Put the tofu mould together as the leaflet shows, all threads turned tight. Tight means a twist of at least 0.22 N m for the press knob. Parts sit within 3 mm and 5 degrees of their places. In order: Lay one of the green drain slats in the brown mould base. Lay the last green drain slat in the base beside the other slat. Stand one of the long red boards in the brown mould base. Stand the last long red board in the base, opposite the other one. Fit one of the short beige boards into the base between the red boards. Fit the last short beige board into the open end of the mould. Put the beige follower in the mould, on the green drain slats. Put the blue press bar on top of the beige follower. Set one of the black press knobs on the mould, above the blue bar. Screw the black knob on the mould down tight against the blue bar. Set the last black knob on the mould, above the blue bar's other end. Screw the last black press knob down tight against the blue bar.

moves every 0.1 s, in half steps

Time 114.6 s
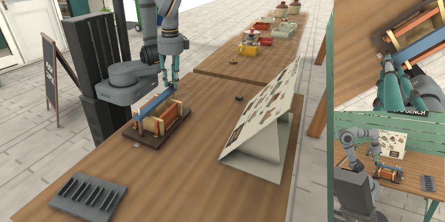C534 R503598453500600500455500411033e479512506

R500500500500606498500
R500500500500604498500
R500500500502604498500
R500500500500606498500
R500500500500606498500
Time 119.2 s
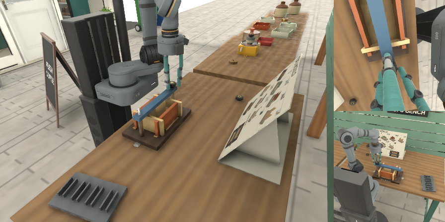C534 R503599453501600500400501493045e479511505

R500500500500394502500
R500500500500396502500
R500500500500396500500
R500500500500396500500
R500500500500396502500
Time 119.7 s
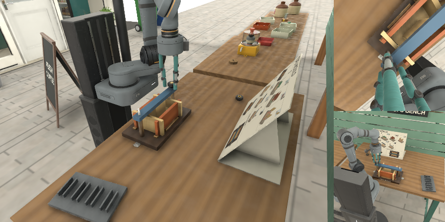C534 R503599453501600500452500412045e479512505

R500500500500394502500
R500500500500394500500
R500500500500412500500
R500500500500454500500
R500500500500486500500
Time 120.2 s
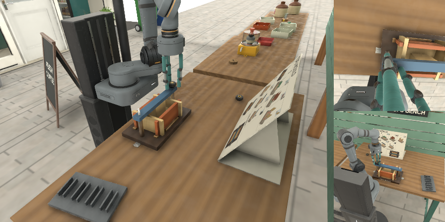C534 R503599453501600500530500404045e479512505

hold
hold
R500500500500502500477
hold
hold
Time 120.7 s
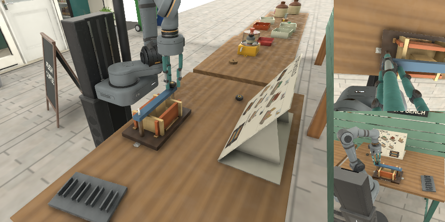C534 R503599453501600500530500405036e479512505

hold
hold
hold
hold
hold
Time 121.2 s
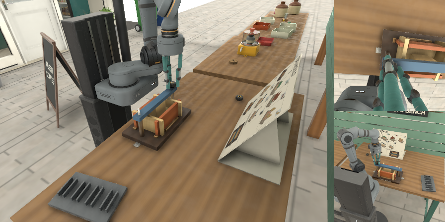C534 R503599453501600500530500405033e479512505

R500500500500516500500
R500500500500554500500
R500500500500588500500
R500500500500600500500
R500500500500600498500
